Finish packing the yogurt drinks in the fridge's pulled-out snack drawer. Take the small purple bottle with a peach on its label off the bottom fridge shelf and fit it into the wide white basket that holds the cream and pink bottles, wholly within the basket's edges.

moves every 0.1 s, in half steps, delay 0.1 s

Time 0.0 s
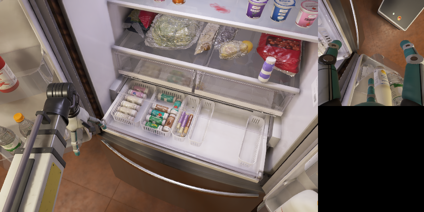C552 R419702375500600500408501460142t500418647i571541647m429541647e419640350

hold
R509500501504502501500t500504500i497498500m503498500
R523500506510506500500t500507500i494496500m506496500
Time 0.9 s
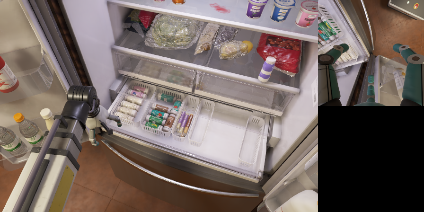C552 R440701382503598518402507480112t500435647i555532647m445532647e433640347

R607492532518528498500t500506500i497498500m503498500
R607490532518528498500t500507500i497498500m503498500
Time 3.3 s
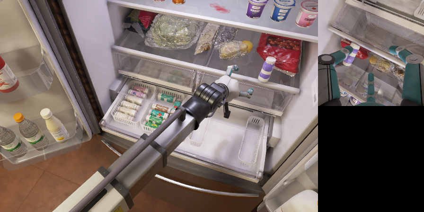C552 R571668407561545566426502567096t500444647i549528647m451528647e516640349

R559464499515508489500
R543472498512506494500
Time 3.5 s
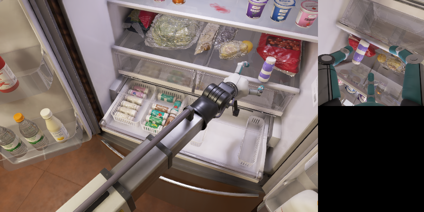C552 R578664407565538566428501570096t500444647i549528647m451528647e521640349

R524482497508504496500
R510492500
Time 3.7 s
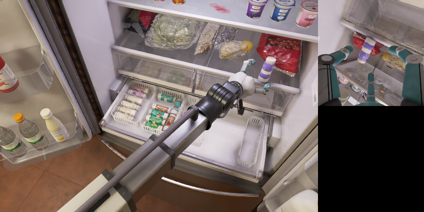C552 R582661407566534566429500571096t500444647i549528647m451528647e524640349

hold
hold
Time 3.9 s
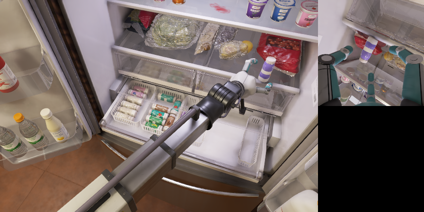C552 R583661407567534566430500571096t500444647i549528647m451528647e525640349

R501500503
R510500514498498496500t500503500i497498500m503498500
R523500530495498494500t500507500i494497500m506497500
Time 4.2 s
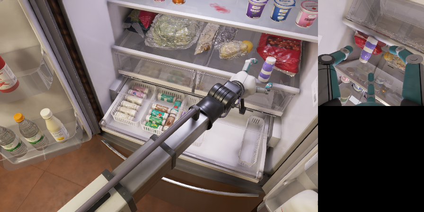C552 R583661407567533566430500571096t500444647i549528647m451528647e525640349

R539500546495498494500t500510500i492495500m508495500
R548500553496498495500t500509500i490494500m510494500
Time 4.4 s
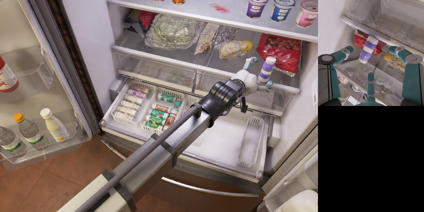C552 R585660410567533566429502571091t500447647i546527647m454527647e527640352

R546500549t500509500i490494500m510494500
R539500539t500509500i490494500m510494500
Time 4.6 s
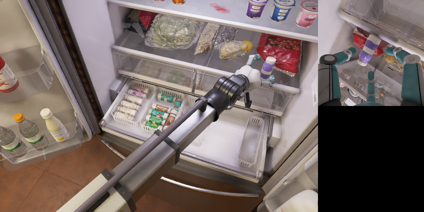C552 R590660415567533566429505570078t500453647i541524647m459524647e532640357

R525500527t500510500i490494500m510494500
R517500517t500511500i490494500m510494500
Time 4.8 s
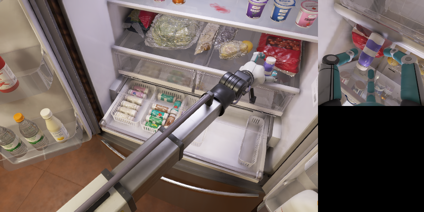C552 R594660420567533566429505570066t500458647i535520647m465520647e536640361

R509500508t500511500i489494500m511494500
Rt500512500i493496500m507496500
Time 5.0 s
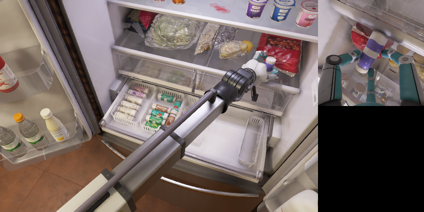C552 R596660421567533566429505570052t500465647i529517647m471517647e538640363

Rt500504499i497498499m503498499
Rt500507497i493494496m507495496
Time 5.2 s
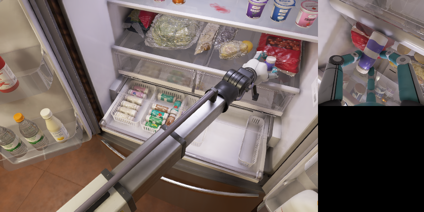C552 R597660422567533566429505570046t500468648i526516648m474516648e539640364

Rt500510495i489491494m512491494
Rt500512495i488491494m512491494
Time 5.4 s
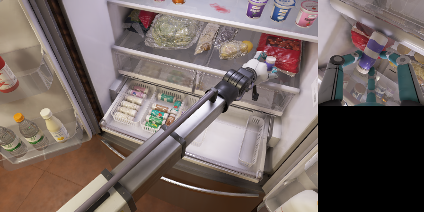C552 R597660422567533566429505570046t500468648i526516647m474516647e539640364

Ri491492496m510491496
Rt500511496i494491497m504493498
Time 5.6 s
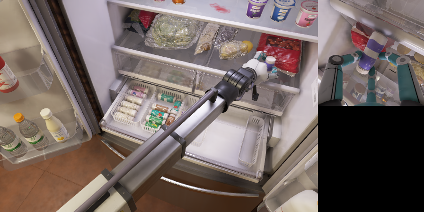C552 R597660422567533566429505570040t500468647i522516645m479514645e539640364

hold
Ri495490498m504492498
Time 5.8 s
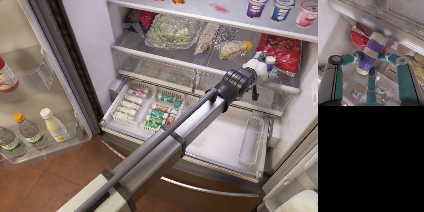C552 R597660422567533566429505570039t500468647i521516645m479514645e539640364

hold
Ri496489497m503492497
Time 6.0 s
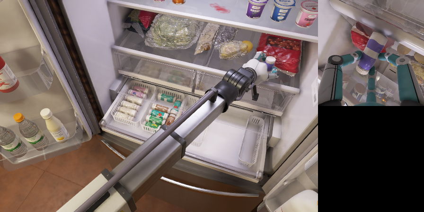C552 R597660422567533566429505570039t500468647i521515646m479514645e539640364

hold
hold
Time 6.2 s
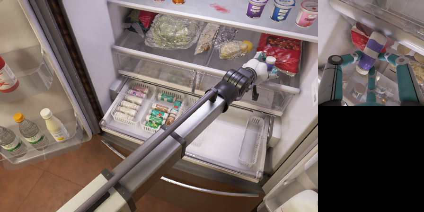C552 R597660422567533566429505570039t500468647i521515646m479513645e539640364

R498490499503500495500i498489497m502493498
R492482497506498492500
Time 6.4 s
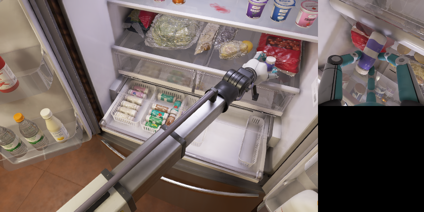C552 R597660422567533566429505570039t500467647i521515646m479513645e539640364

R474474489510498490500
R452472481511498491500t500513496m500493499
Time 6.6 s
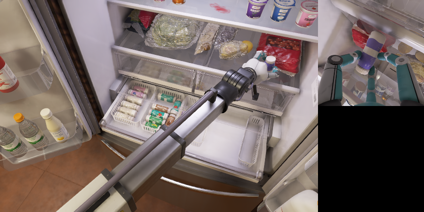C552 R596659422568531567428506570038t500467647i521514645m480513644e538640363

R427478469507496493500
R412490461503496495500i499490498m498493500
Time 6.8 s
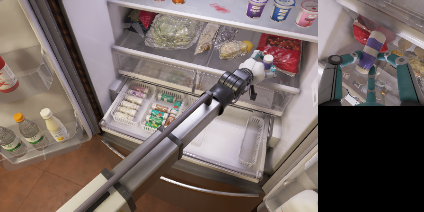C552 R592656420568526569428506569038t500467647i521514645m481513644e533640360

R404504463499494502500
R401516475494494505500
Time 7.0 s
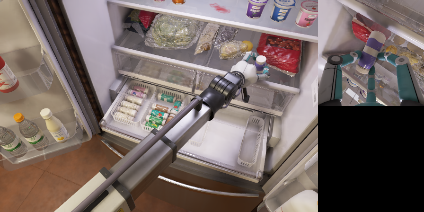C552 R583655416567524570427506568038t500467647i521514645m480513645e525640355

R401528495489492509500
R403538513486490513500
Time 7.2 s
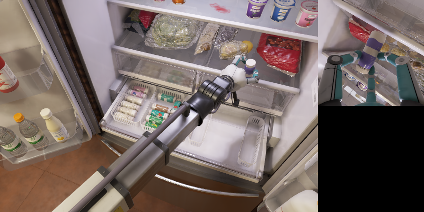C552 R570657413565527571425506566039t500467647i521514645m480513645e513640351

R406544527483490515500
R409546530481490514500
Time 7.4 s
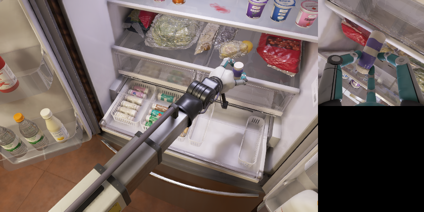C552 R562660414562532572423506564039t500467647i521514645m480513645e509640352

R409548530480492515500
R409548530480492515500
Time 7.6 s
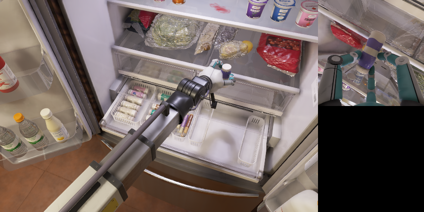C552 R553665417558540571421506561039t500467647i521514645m480513645e503640354

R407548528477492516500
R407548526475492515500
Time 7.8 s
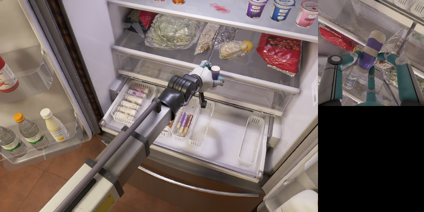C552 R544670420554548569419506559039t500467647i521514645m480513645e497640358

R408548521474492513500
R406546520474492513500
